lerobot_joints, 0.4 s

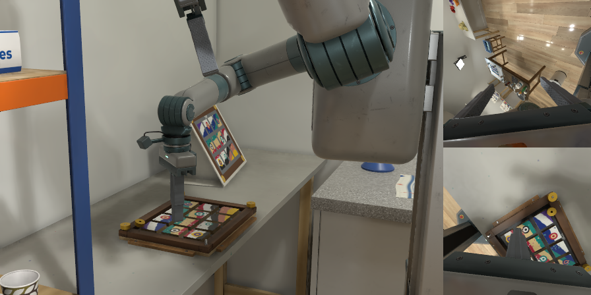R joints 70 41 -95 121 67 -82 -138, 470 -173 73, 0 0 -100, 65 -76 0, 0. L joints 157 16 -134 132 150 -99 75, 273 262 519, -42 65 -64, -1 -70 -71, 128. Torso joints 876. Base. Camera 35 999 539, 26 -94 -23, -96 -27 1
{"right_j1.pos": 69.8, "right_j2.pos": 41.1, "right_j3.pos": -95.2, "right_j4.pos": 121.3, "right_j5.pos": 67.0, "right_j6.pos": -82.5, "right_j7.pos": -138.4, "right_grip.pos": 0, "left_j1.pos": 156.9, "left_j2.pos": 16.3, "left_j3.pos": -134.4, "left_j4.pos": 132.1, "left_j5.pos": 150.2, "left_j6.pos": -98.6, "left_j7.pos": 75.4, "left_grip.pos": 100, "t1.pos": 876.5, "forward.pos": 0.0, "left.pos": 0.0, "turn_left.pos": 0.0}

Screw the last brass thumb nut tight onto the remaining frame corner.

{"right_j1.pos": 69.4, "right_j2.pos": 41.1, "right_j3.pos": -94.6, "right_j4.pos": 120.2, "right_j5.pos": 64.3, "right_j6.pos": -82.9, "right_j7.pos": -132.7, "right_grip.pos": 25, "left_j1.pos": 156.9, "left_j2.pos": 16.3, "left_j3.pos": -134.4, "left_j4.pos": 132.1, "left_j5.pos": 150.2, "left_j6.pos": -98.6, "left_j7.pos": 75.4, "left_grip.pos": 100, "t1.pos": 876.5, "forward.pos": 0.0, "left.pos": -0.1, "turn_left.pos": 0.0}
